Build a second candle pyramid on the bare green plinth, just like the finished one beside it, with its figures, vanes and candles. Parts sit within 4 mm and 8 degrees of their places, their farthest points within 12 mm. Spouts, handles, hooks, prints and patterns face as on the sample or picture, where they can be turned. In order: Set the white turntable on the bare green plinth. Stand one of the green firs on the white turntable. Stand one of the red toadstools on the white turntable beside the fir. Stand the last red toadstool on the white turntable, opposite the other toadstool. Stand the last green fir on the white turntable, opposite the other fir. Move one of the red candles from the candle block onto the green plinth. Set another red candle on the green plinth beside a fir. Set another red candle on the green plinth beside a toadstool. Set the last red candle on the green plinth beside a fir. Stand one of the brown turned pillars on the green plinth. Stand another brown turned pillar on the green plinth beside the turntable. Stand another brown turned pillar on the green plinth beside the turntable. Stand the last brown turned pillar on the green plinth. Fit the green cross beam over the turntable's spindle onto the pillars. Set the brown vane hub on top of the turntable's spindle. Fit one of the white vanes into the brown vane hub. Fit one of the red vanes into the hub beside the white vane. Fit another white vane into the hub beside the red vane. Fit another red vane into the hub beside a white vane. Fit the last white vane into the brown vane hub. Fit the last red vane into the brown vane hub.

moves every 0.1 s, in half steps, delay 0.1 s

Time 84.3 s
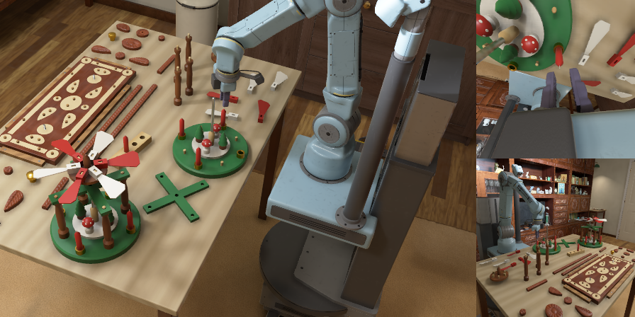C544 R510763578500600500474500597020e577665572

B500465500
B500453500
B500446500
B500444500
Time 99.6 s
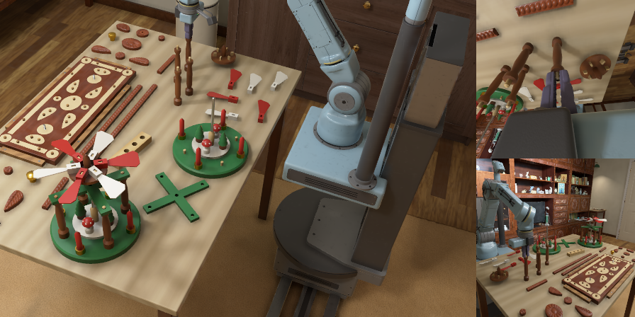C544 R479759660500600500536500593006e550683630

hold
hold
R501490498
R502478494
R511468476
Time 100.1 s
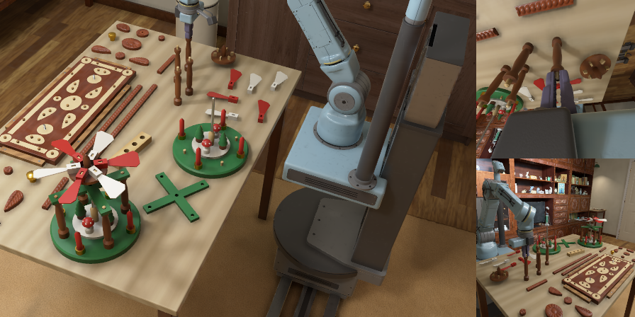C544 R479758659500600500536500593006e551683630

R523464455
R537464429
R544466410
R545464395
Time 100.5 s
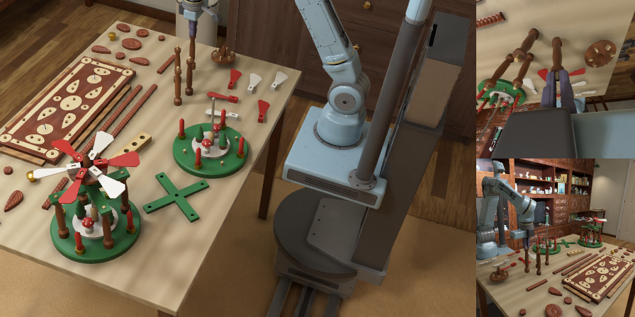C544 R483751650500600500536500593006e557678624

R543464390
R537462390
R533460388
R528456391
